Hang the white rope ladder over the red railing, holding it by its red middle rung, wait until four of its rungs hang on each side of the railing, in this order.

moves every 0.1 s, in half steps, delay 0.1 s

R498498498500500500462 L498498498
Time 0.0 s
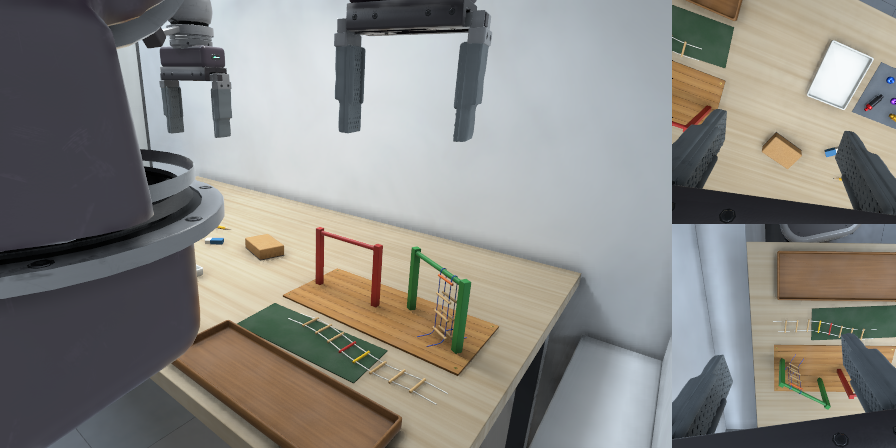C518 R513512349500600499411500547094e481412304 L440523432500600501411500546094e413427380

R496504506500496500500
R493514518500488500500
R490528539500476500500
R485540557502464500500e523516559
R480554575502454500500e524526577
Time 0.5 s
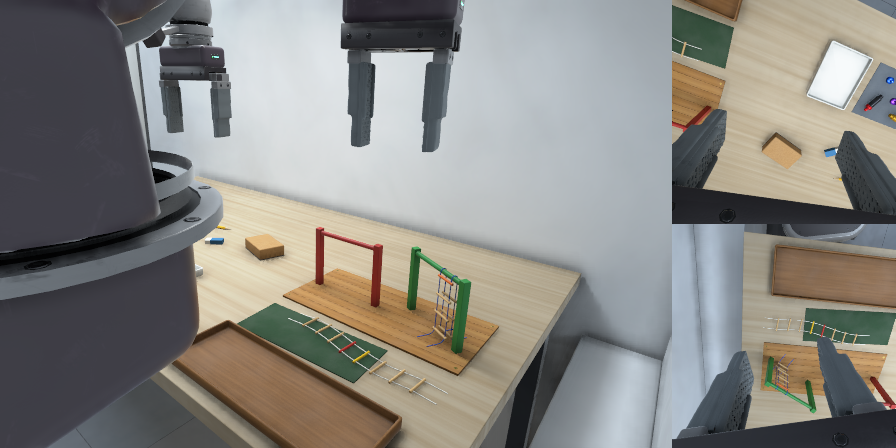C518 R511517355500600499406500535056e483414309 L440523432500600501411500546094e413427380

R475566590502444500500e521542591 L500500498
R473576594502440500500e517556595
R475584590502438500500e513564595
R478594579504438500500e513572591
R482606565504438500500e511578586
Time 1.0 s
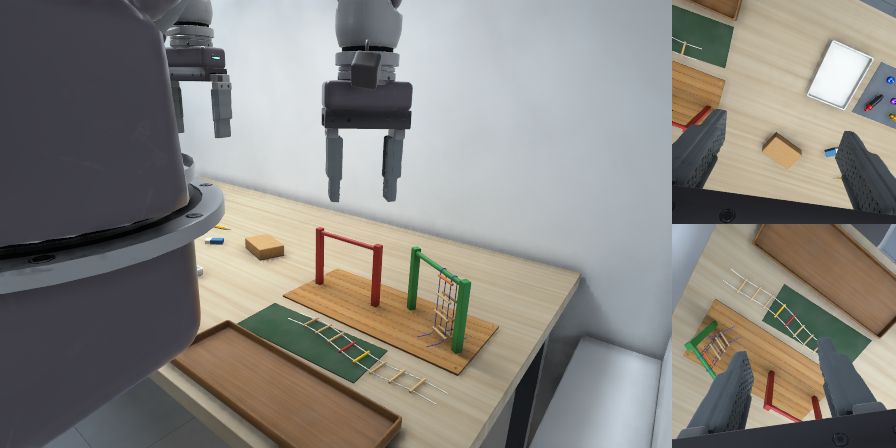C518 R505537378500600498402499483056e488426333 L440523432500600501411500546094e413427380

R487616547504438500500
R492622529504436500500
R497624514504444500500
R498624504504458500500
R500614500504474500500
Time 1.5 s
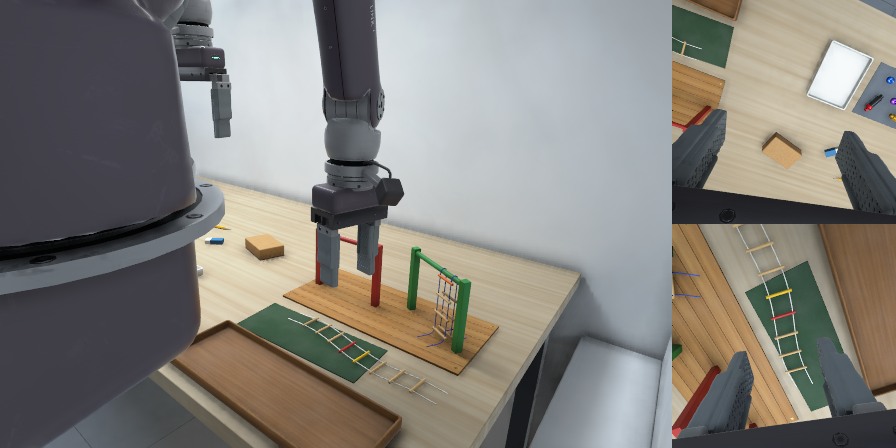C518 R503566388500600498422499437056e491449353 L440523432500600501411500546094e413427380

R500598498
R500572498
R500548498
R500526498502500498500
R500510498
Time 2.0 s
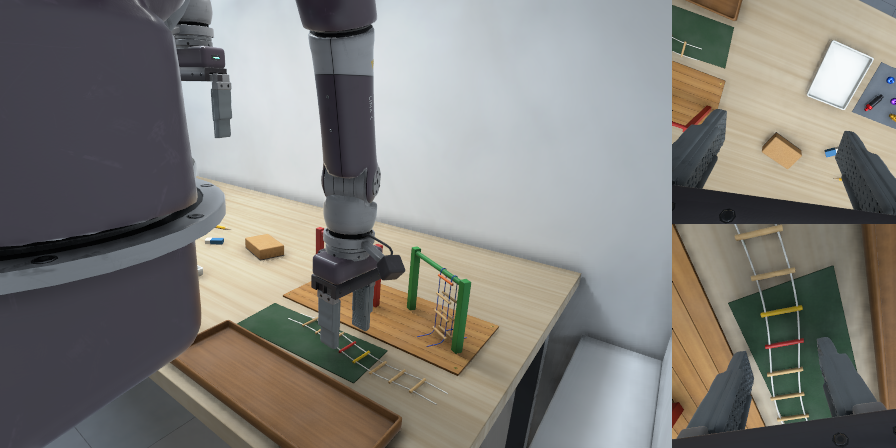C518 R503590388500600499430499429056e493469360 L440523432500600501411500546094e413427380

hold
hold
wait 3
R500496496
hold
hold
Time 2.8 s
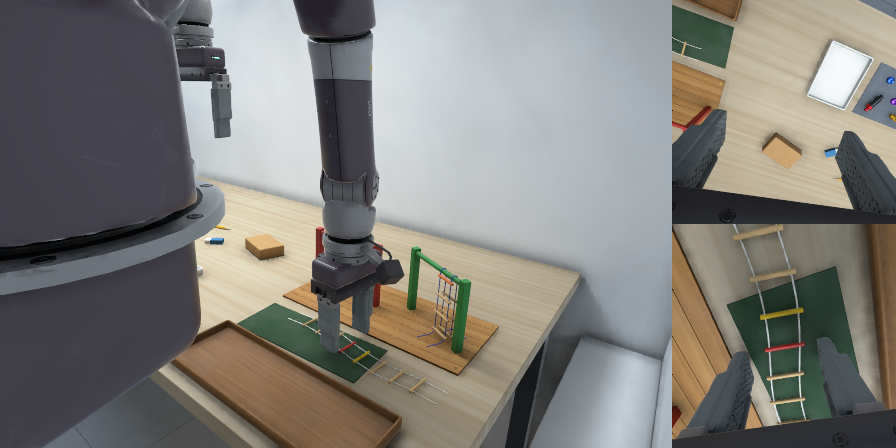C518 R503590388500600500430500429056e493470360 L440523432500600501411500546094e413427380

hold
R500500498
R500504496
R500506494
R500506492
R502506492
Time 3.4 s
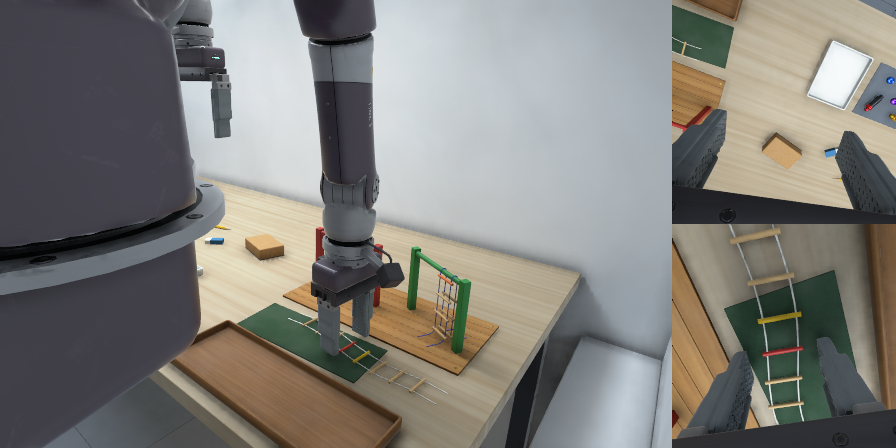C518 R503591387500600500430500429056e493470360 L440523432500600501411500546094e413427380

R502506494
R500506496
R500506496
R500504498
R500504498
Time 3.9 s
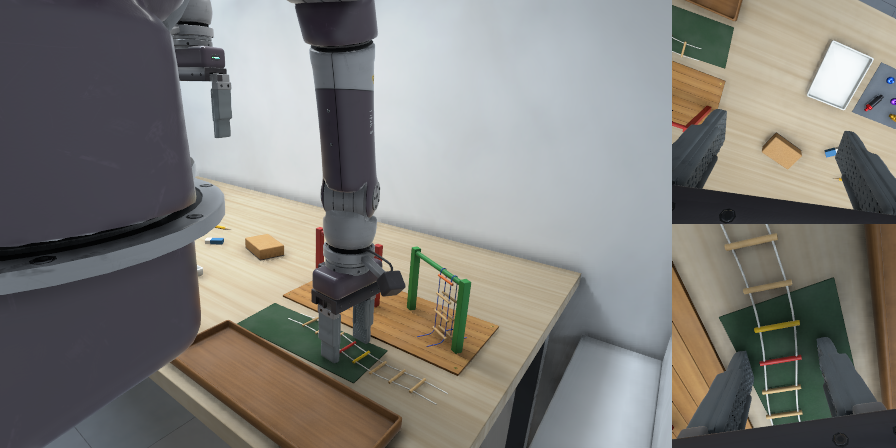C518 R503594386500600500430500429056e494472360 L440523432500600501411500546094e413427380

R500498498
hold
hold
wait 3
R498498500500500500474
hold
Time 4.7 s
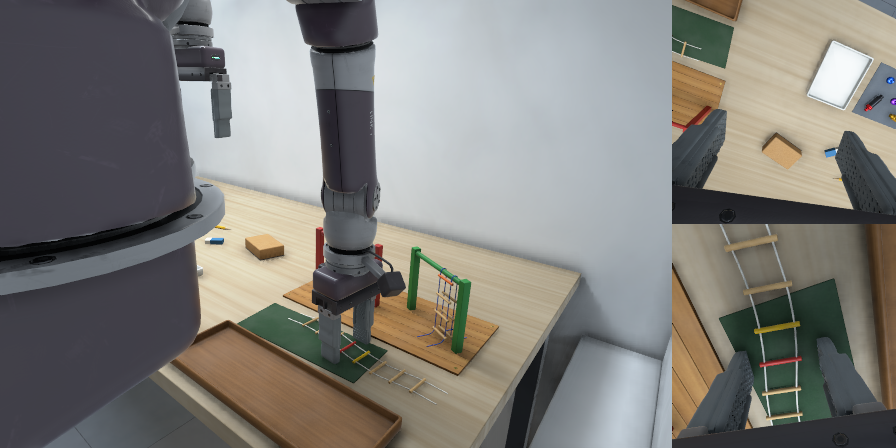C518 R503594386500600500430500429056e494472360 L440523432500600501411500546094e413427380

hold
hold
hold
R500498498500500500495
hold
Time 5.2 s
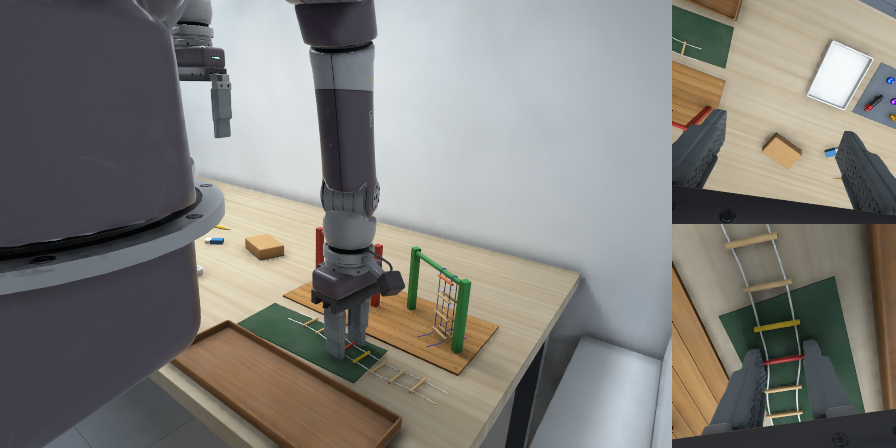C518 R503594386500600500430500429034e494472360 L440523432500600501411500546094e413427380

hold
hold
R500492500
R500482500
R498468504
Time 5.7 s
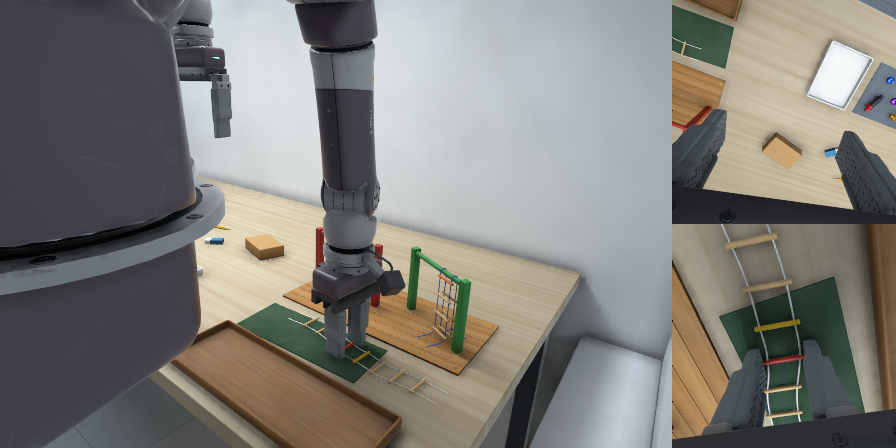C518 R503593386500600500430500429034e494472360 L440523432500600501411500546094e413427380

R498452508
R497436510
R497422512500502500500
R497412514500508500500
R497408516500516502500
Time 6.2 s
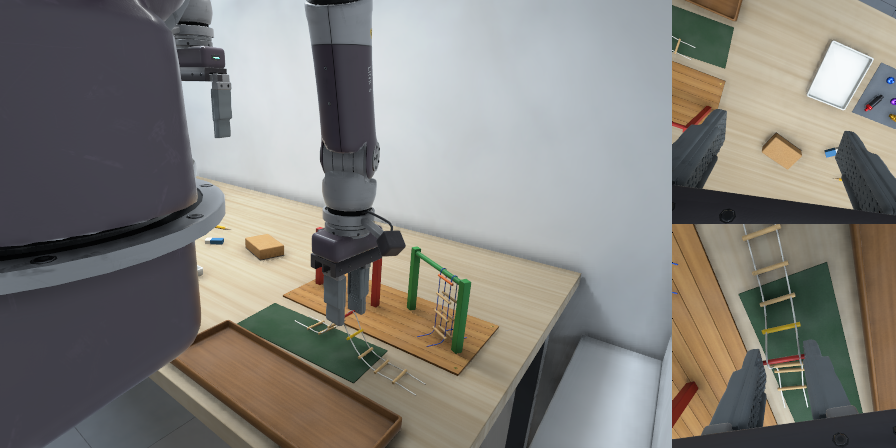C518 R503579389500600500429501429034e492460357 L440523432500600501411500546094e413427380

R497410516498524502500
R497414516498534502500
R497418516500544500500
R497422518500550500500
R497424522502554502500
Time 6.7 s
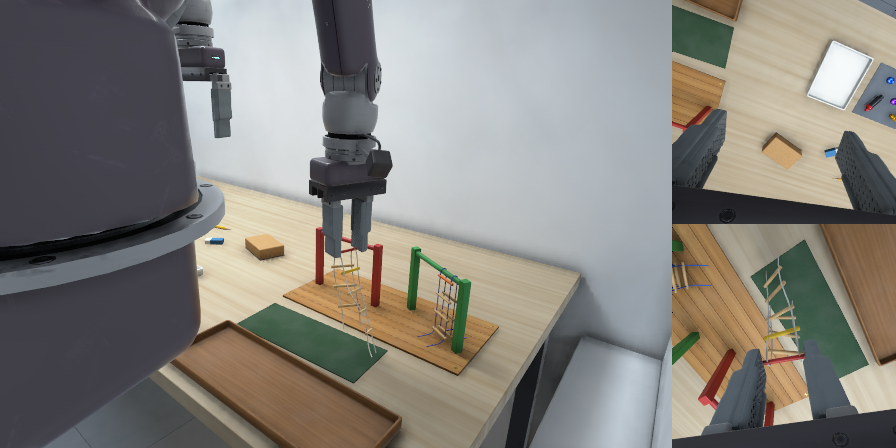C518 R502556393500600501413500450034e489444351 L440523432500600501411500546094e413427380

R496428528504556504500
R496436536508554504500
R494444544510554501500
R495456550512554501500
R497466558516554499500
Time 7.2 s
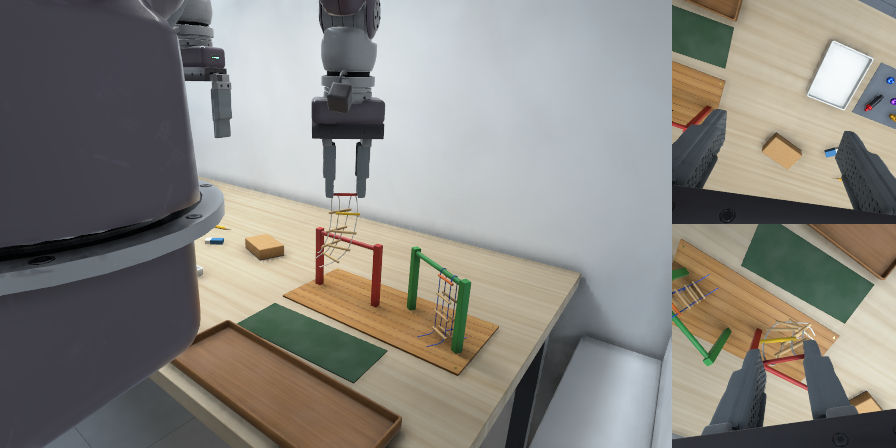C518 R501538402500600506400500499034e487437347 L440523432500600501411500546094e413427380

R502480564518554497500
R506488568518552495500
R514494565512546495500
R519496561508540498500
R523500551506532498500
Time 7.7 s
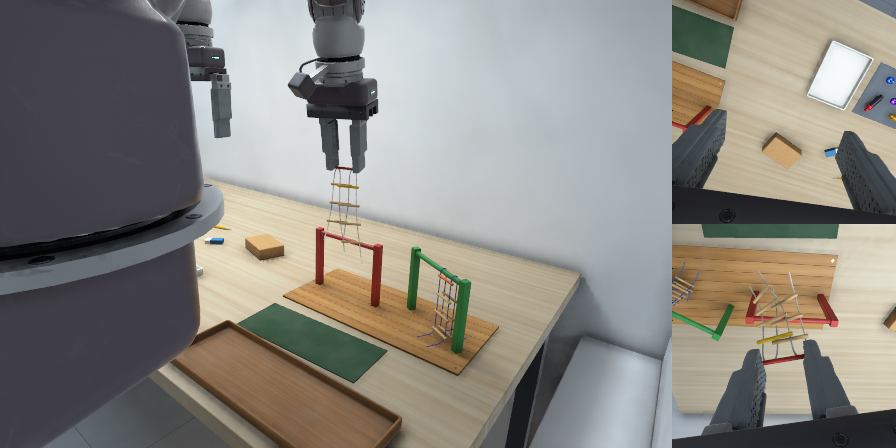C518 R503533420509598516411501546034e484441352 L440523432500600501411500546094e413427380

R527500545504524500500
R524504533502514500500
R519512521
R513518511
R504522504500500500500
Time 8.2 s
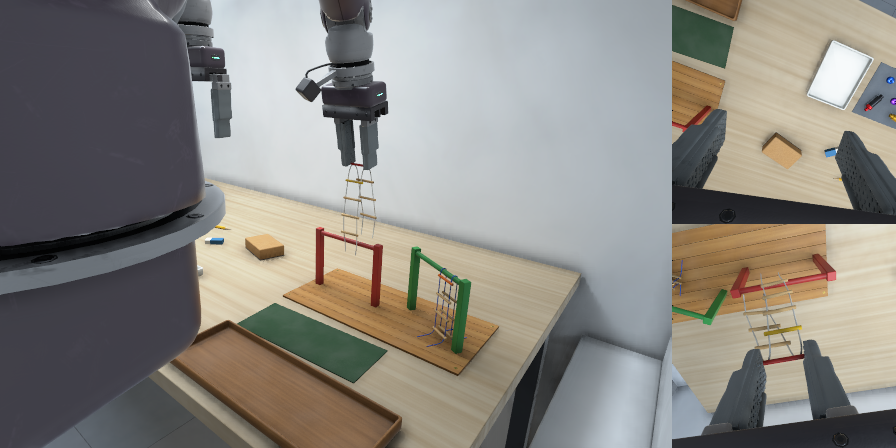C518 R509534431513598516422500562034e487451359 L440523432500600501411500546094e413427380

R498528494
R491530488
R489532485500500500500
R491530484498500502500
R493526488
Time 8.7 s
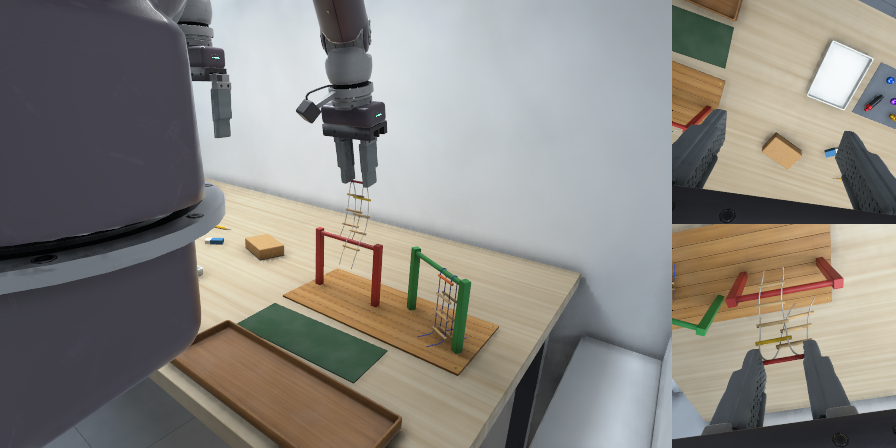C518 R508542430513598515422500562034e487455361 L440523432500600501411500546094e413427380

R496522492
R496516494
R498510494
R500504496
R500500498
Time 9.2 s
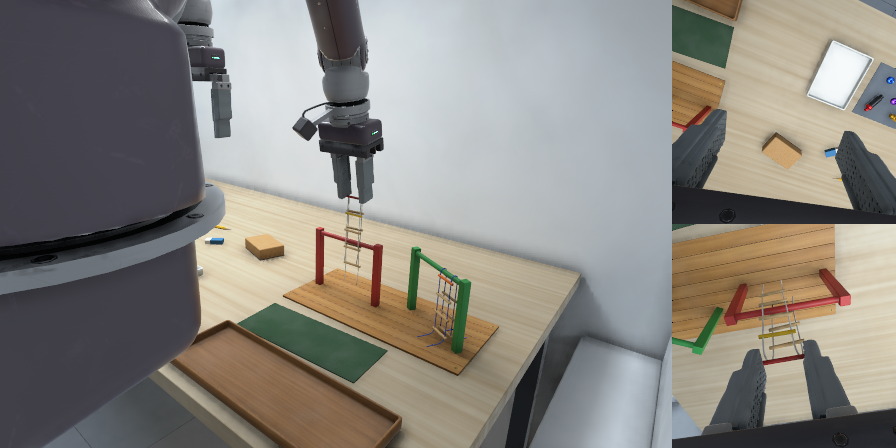C518 R507548429512598515422500562034e487457361 L440523432500600501411500546094e413427380

hold
hold
hold
hold
hold
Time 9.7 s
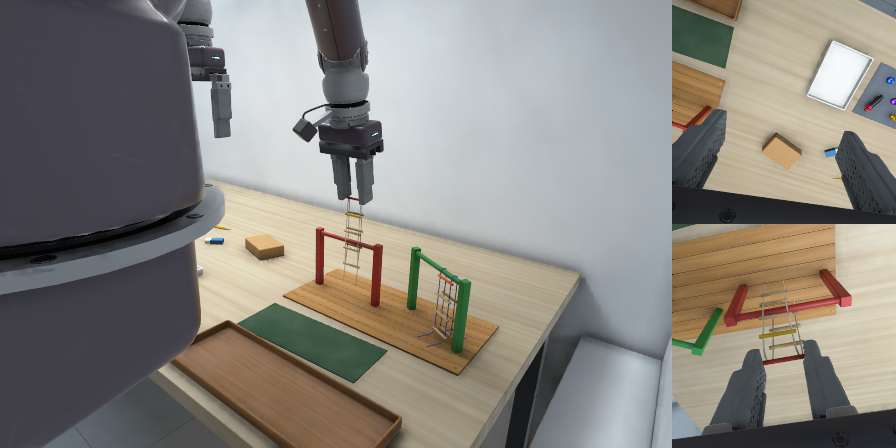C518 R507548429512598515422500562034e487457361 L440523432500600501411500546094e413427380

hold
hold
hold
hold
hold
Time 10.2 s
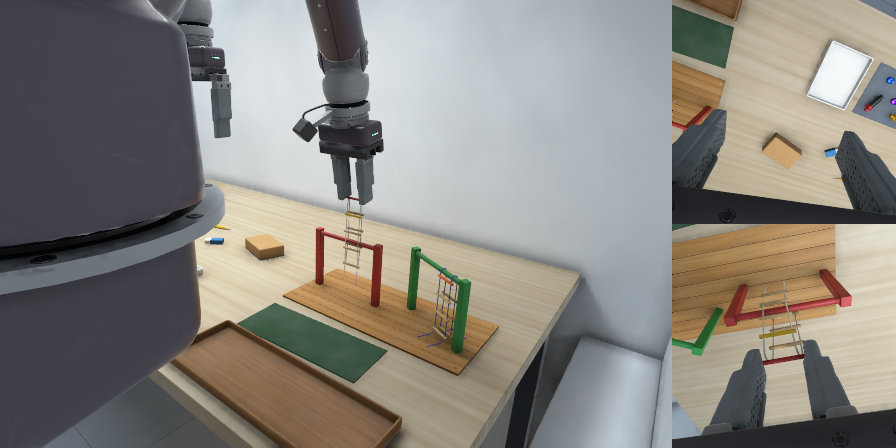C518 R507548429512598515422500562034e487457361 L440523432500600501411500546094e413427380

hold
hold
R498502496498500500500
R498508494
R496514494
